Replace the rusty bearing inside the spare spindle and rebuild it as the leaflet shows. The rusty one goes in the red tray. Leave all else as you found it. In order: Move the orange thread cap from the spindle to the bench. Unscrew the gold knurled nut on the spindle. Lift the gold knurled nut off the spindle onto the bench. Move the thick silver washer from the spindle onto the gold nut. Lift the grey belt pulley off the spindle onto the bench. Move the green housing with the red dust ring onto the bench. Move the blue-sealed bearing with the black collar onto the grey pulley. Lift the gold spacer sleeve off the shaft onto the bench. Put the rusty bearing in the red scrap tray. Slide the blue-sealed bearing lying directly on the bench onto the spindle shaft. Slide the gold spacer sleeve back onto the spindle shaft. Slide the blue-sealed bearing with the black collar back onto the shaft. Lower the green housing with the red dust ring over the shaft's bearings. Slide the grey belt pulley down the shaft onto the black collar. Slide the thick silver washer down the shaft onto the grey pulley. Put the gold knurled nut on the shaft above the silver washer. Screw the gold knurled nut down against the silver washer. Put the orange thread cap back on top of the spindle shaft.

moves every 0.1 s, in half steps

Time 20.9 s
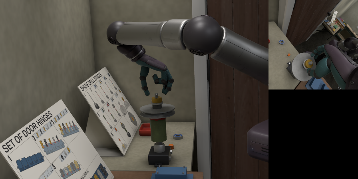C512 R513579595501600501599499517044t515517624i524576625m507576625r490540566l478539559e542527518

hold
hold
hold
hold
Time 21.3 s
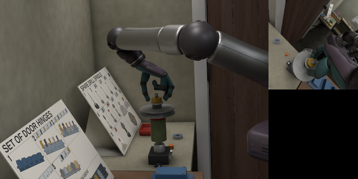C512 R513583594500600500600500508044t515517624i524576625m507576625r490540566l478539559e541529520

Rt500506500i500494500m500494500
R503500500t500512500i500488500m500488500
R503500500500498500500t500511500i500488500m500488500
R503500500500496500500t501504499i499498499m500498499
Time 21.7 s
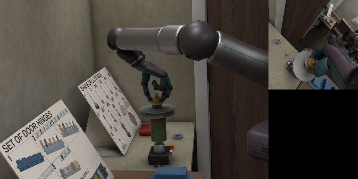C512 R513583595500600500600500508027t515525624i524567626m507567626r490540566l478539559e541529520

Rt502518494i498492497m499493496r500500498l501500499
R501500501500494500500t504533487i498485495m499486493r500500497l501500497
R503498500500494500500t504538483i498481493m499482492
R504498501500494500500t504536484r500500497l500500497
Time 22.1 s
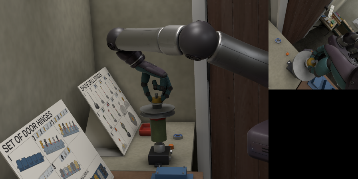C512 R513583594501600500599499512024t515528623i524567625m506567624r490540563l479539557e541529520

R504498501501492501500t504537484i497479493m500482493r500500497
R504498501501482501500l500501498
R504498501501446501500t504537483r500500497l501501498
R503498503500406500500
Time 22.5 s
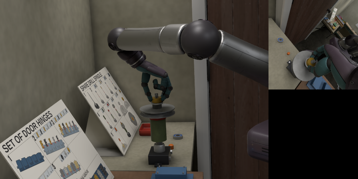C512 R513583594500600500598500522024t518528624i523567625m506565624r491540560l479540554e542528517

R503498503500376500500t501538483r500501497l500501498
R502498504500362500500e587432409
R500498506501358501500t497538483l500501498
R500498503501356501500r499501499l500501499
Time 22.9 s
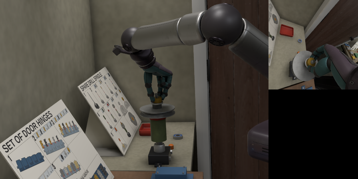C512 R513583594500600499559501581024t515527624i523566625m506566625r491541557l479541552e555517503

R501500501501358501500
R503500500501358501500t505537484i498482494r499502499
R503502500501358501500
R503502500501364501500t505535485i498484494m499484493
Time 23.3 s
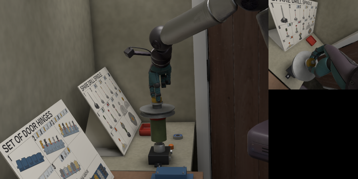C512 R513583595501600499482501598024t513527624i524565625m507566625r490543556l478542551e575497507

R503502500501384501500t505535486i498484495m498485494
R503500500500406503500t505534486i498485495
R503500500500424503500
R503500500500432503500t505533487m500486494
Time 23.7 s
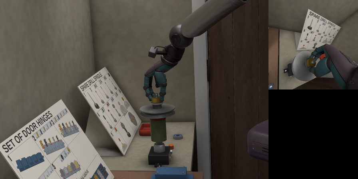C512 R513583595501600500429501571023t513527624i525566625m505565625r490543556l478542551e592484530

R503500500499434501500
R503500500500434500500
R503500500499432501500
R501500499499432501500e502502547
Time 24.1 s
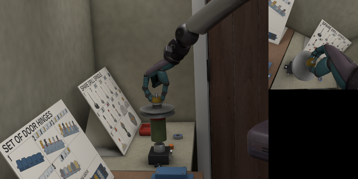C512 R513583595501600501408500540023t513528624i525566625m506565625r490543556l478542551e598482542

R501500499499420501500
R501498499497400500500t506533487i497483495
R501498499496382502500
R501498499496370502500
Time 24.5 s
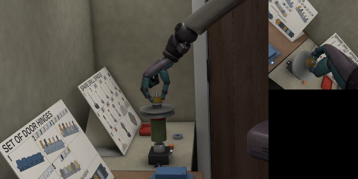C512 R513583595501600501401501489023t513528624i525566625m506566625r490543556l478542551e595484551

R501498499496362502500
R501498499496360502500e424550585
R501498499496358502500
R503498497497360500500t505532487i497484494m500487494
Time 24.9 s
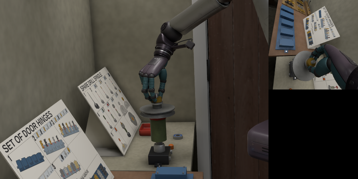C512 R513583595500600501438501422023t514527624i525566625m506565625r490543556l478542551e584491564

R504498498497358500500t505531488m500488495
R504498498497360497500
R504498498497360497500t505532487e424562530
R503498500498360496500t505534486i497483494m500487494
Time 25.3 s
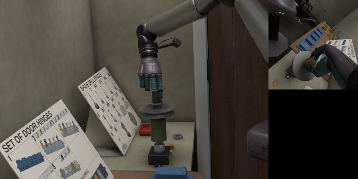C512 R513583595499600501513501401023t514527624i525566625m506565625r490543556l478542551e573500573

R503498500499380499500
R503498500499422499500t505535485i497482494m500486494
R504498501499462499500
hold
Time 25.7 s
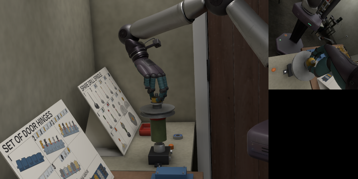C512 R513583595499600500561500421023t515527624i525566625m506565625r490543556l478542551e566505573

hold
hold
R506498500501510499500t504528490i497485495m499488495
R504498498501526499500t501511497i499494498m500495498
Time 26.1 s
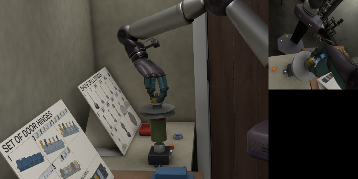C512 R513583595500600500562500421023t514528624i525566625m506566625r490543556l478542551e566506573

R504498498500564500500t500499500i500501500m500501500
R503500500500600500500t501497500i500503500m500503500
R503498500500626500500t501496500i500505500m500505500e554458490
R503498500500636500500t502494500i500507500m500507500r500498503l500500502
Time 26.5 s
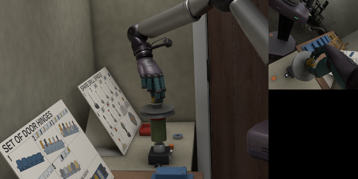C512 R513583595501600500520500402031t513523624i525570625m506569625r490543556l478542551e571502574

R503498497499640501500t502495500i499503500m500504500r500498506l501498505
R503498500500642503500t501498500r500498506l500498503
R503498500500642503500r500500502l501498505
R504498501501642501500r500500502l500499504e573442421
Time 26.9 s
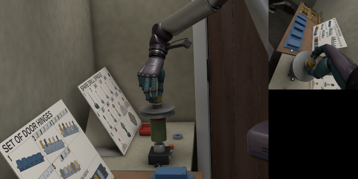C512 R513583595501600500444500417038t515520624i524573625m506573625r490540562l478540556e583492566

R504498498501642501500r500500502l501499503
R504498498501640501500
R504496501500628503500t500501500r500500502l500500501
R504498501500616503500r500500502
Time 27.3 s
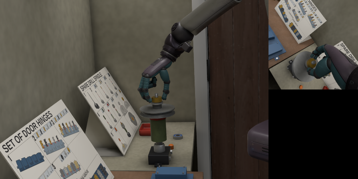C512 R513583594501600500402501481038t515520624i524573625m506573625r490540564l479539559e594484553

R504498501501604501500r500500502
R504498498503592500500
R501496499503580500500
R501496499501574501500
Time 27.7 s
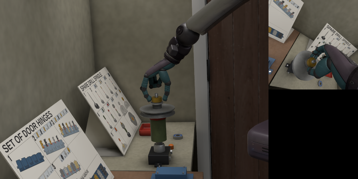C512 R514583595501600499406501535037t515521624i524573625m506573625r490540566l478539560e599482544

R500498500501570501500e477504431
R500498500501570501500
R500498500503570500500
R500496500503572500500
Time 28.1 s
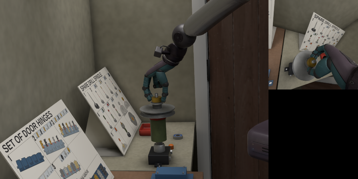C512 R513583595500600499428501569037t515521624i524573625m506573625r490540566l478539560e594484532

R501496501503580500500
R501496501503602500500
R503496500503622500500
R501494499503634500500
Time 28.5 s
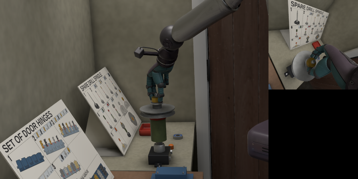C512 R513583595500600499473501596037t515521624i524573625m506573625r490540566l478539560e579493512

R500496497503638500500
R501498499501640499500
R501502499500642497500
R503502500499642499500
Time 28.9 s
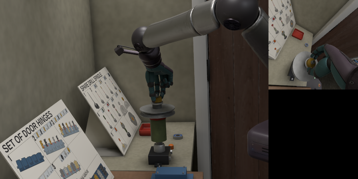C512 R513582595499600501550500587037t515521624i524573625m506573625r490540566l478539560e559513503

R503504500499642499500e393594577
R503502500497640500500
R503502500496624499500
R503500500496582499500
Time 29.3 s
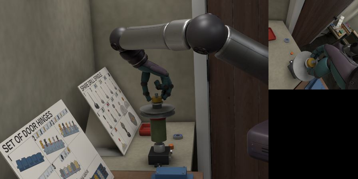C512 R513583595500600502597500526037t515521624i524573625m506573625r490540566l478539560e544526516

R503500500496542499500
R504500498
hold
hold
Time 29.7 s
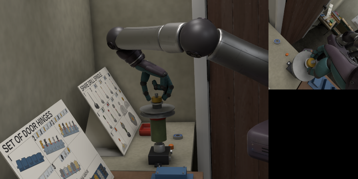C512 R513583594501600500600499508037t515521624i524573625m506573625r490540566l478539560e541528521

hold
hold
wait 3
Rt500504500i500496500m500496500
hold
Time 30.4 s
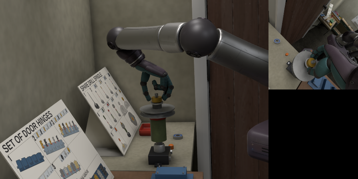C512 R513583595501600500600499508035t515521624i524572625m506572625r490540566l478539560e541528521

R504498501500496500500i500496500m500496500
R504498501500494500500t500503500i500497500m500496500
R503498500500488500500
R503500500500476500500t500502500i500499500m500499500
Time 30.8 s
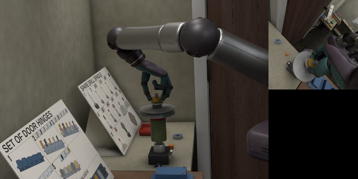C512 R513583595501600500599499511028t515524624i524568625m506568625r490540566l478539560e542527521

R503500500501442501500t501510498i499496499m500496498r500500498l501500498
R503500500500404503500t501517495i499492498m500492497r500500497e548462421
R504498498500376500500t501519495i499492498m500491497r500500497l501500497
R504498498500364500500t500519495i499491498m500490497r500500497
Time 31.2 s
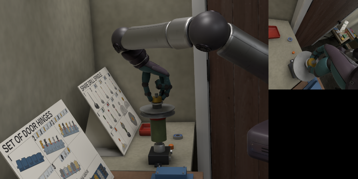C512 R513583595499600500585501552025t517527624i523566625m506567625r490540563l479539557e548522511

R506498500501360499500r500500497l501500498
R506498500501358499500r500500497l501500498
R506498500503358500500t499520494r500500497l500500498
R506498500501358501500
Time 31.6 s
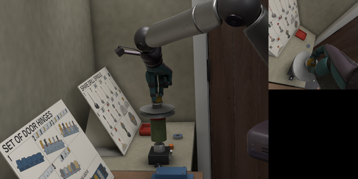C512 R513583595500600499522501598024t517526624i523565625m506566625r490540560l479539555e566506503

R506500500501360501500t499518495i499493498m499492497r500501497l500500498
R506502500500364500500i499494498l500501498
R506500500501384501500t498517495m500493497
R506500500500406503500r500501499l500501499
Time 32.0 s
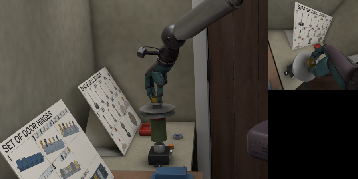C512 R513583595501600499448501585024t517526624i523565625m506566624r490541557l478540552e587487521

R506500500502422504500t498519494i499493498m500492497l500501499
R504498501501430501500t498519494i499492498r500501499
R504498501501432501500m500491497r499501499l500501499
R506498503501434501500r499502499
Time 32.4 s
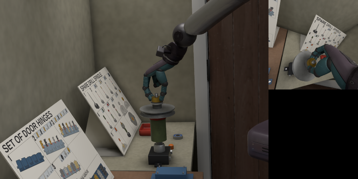C512 R513583594501600500417501556024t516527624i524566625m506567625r490542556l478541551e597482538

R506498503499432501500e514498555
R503498503499432501500
R503498503499420501500
R503498503499402501500
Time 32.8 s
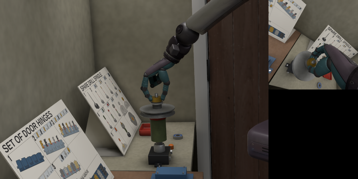C512 R513583594501600500402501520024t516527624i524566625m507567625r490543556l478542551e598482546

R503498503497382503500
R502498504497370503500
R502498504497362503500
R500498503497360503500e426550587
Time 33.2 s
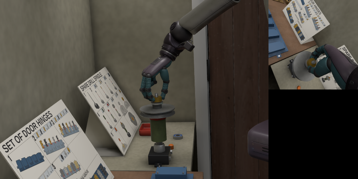C512 R513583594501600501412501453024t516527624i524565625m507567625r490543556l478542551e591486558

R500498503497358500500
R500498503497358500500
R501498501497358500500
R501498501497360500500e423566546
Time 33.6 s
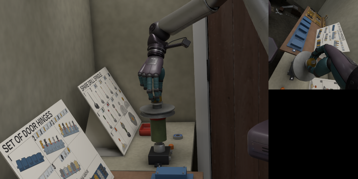C512 R513583595500600501473501404024t516527624i524565625m507567625r490543556l478542551e579496570

R501498501499360499500
R500498500499360499500
R500496500499380499500
R500496500499422499500
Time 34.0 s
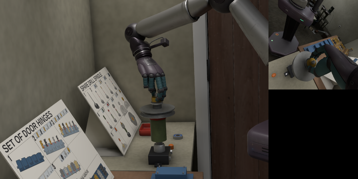C512 R513583595499600500548500413024t516527624i524565625m507567625r490543556l478542551e568504574

R500496500499462499500t497519495
R501498499
hold
Rt498517495i499493498
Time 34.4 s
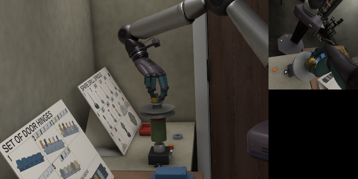C512 R513583595500600500562500422024t515527624i524566625m507567625r490543556l478542551e567506574

Rt498513496i499494498m499492497
R500498497500508500500t499505499i500498500m500497499
R501498499500522500500t500499500i500501500m500501500
R501498499500558500500t500497500i500503500m500503500
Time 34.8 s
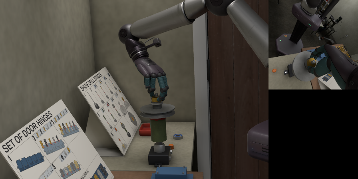C512 R513582595500600500557500418028t515525624i524567625m507569625r490543556l478542551e567505574

R501498499500596500500t500496500i500505500m500504500e535472501
R503498500500624500500m500504500
R504498501500638500500t500497500m500502500
R506498500499642501500i499501500m500501500r500499502l500499501
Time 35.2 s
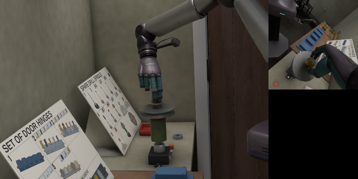C512 R513583595501600500493501400035t515521624i524572625m507573625r490543556l478542551e574500573

R506496500499642501500i499501500r500498506l501498505
R503496500500642503500i500501500r500499504l501499504e573440432
R504496501501642501500r500499506l501499506
R504498501501642501500r500499505
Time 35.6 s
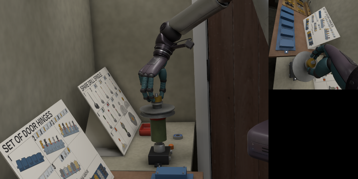C512 R513583594501600500423501436037t515521624i524573625m507573625r490541563l479540557e586490563

R506498500501640501500r500498503l501499503
R506498500500630503500r500500502l500500501
R506498500500618503500l500500501
R504498501501606501500r500500501
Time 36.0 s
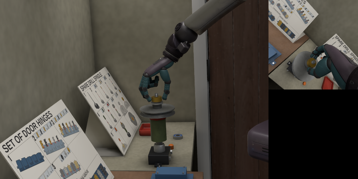C512 R513583595501600499400501503037t515521624i524573625m507573625r490540565l478539559e597484551

R504498501501592501500
R503498500501580501500
R501498499501574501500
R500498500501570501500e477502434
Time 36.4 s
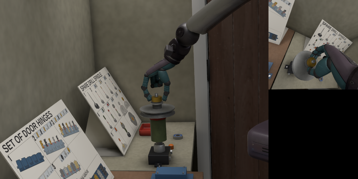C512 R514583595500600499412501548037t515521624i524573625m507573625r490540566l479539559e599482542

R500498500503570500500
R500496500503570500500
R501496501503572500500
R501496501503580500500
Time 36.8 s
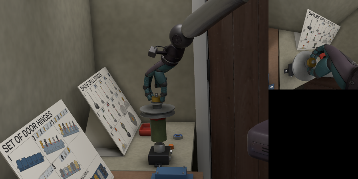C512 R513583595500600499438501579037t515521624i524573625m507573625r490540566l479539559e592484529

R503496503501600499500
R503494500501620499500
R501494501503634500500
R501496499503638500500
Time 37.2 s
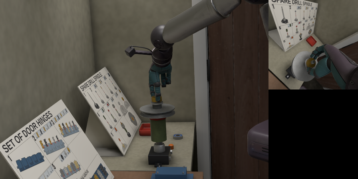C512 R513582595500600500500500600037t515521624i524573625m507573625r490540566l479539559e576496509

R501498499501640499500
R501500499501642499500
R503502500499642499500
R503504500499642499500
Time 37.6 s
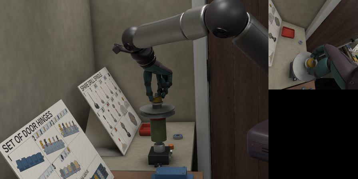C512 R513582595499600501572500569037t515521624i524573625m507573625r490540566l479539559e556515506

R503504500497640500500
R503502500496628499500
R504502498496588499500
R506500500
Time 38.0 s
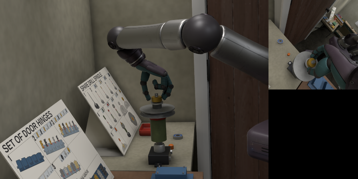C512 R513582595500600502599500512037t515521624i524573625m507573625r490540566l479539559e543525520

hold
hold
hold
Rt500502500i500498500m500498500
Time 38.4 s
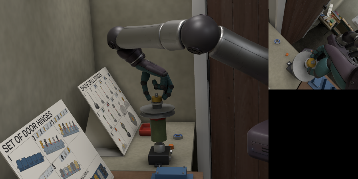C512 R513582595500600500600500508037t515521624i524573625m507573625r490540566l479539559e542526522

Rt500504500i500495500m500495500
R503500500500496500500t500504500
R503500500500494500500t500504500i500496500m500496500
R503498500500488500500t500502500i500499500m499500500
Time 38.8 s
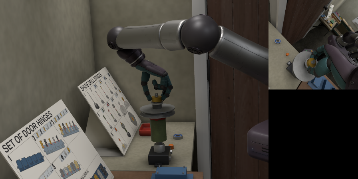C512 R513582595500600500599500510029t515524624i524567625m507568625r490540566l479539559e542526522

R503498500500476500500t500510498i499496499m499497499r500500498l500500498
R503498500499442501500t501518495i499493498m499493497r500500497l501500497
R504498498499404501500t501520494i499491497m500491496r500500497e548462424
R504498498500376500500t501520494i499489497m500490497r500500497l501501497
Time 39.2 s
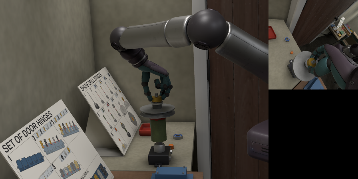C512 R513583595500600499590501544025t516526624i524567625m506567624r490540563l479539557e546522516

R506498500503364500500r500500497
R504498501503360500500r500500497l500500498
R504498501501360501500m500492497r500501497l500500498
R503498500500360500500
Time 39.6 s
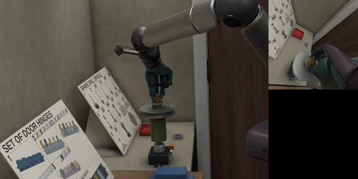C512 R513582595500600499531501595025t516525624i524566625m506566625r490540559l479540554e562509504

R504498498500360500500t501521494i498491498r500501498l500501498
R504500498501360501500
R504502498501362501500
R504500498501382501500t499520494i499490497r500501498l500501499
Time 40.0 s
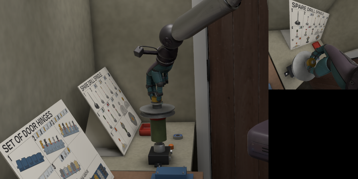C512 R513582595501600499455501589025t517526624i523566625m506566624r490541557l478541552e583490517

R503500500501404501500
R503500500500422503500
R503498500500430503500r500501499
R504498501500432503500
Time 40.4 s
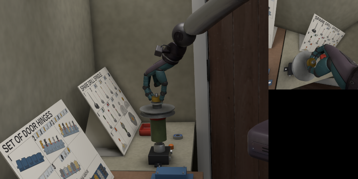C512 R513582595501600500420501559025t516526624i524566625m506566624r490542556l478542551e596483535

R504498501500432503500
R504498501499432501500
R503498500499430501500e500504547
R503498500499416501500
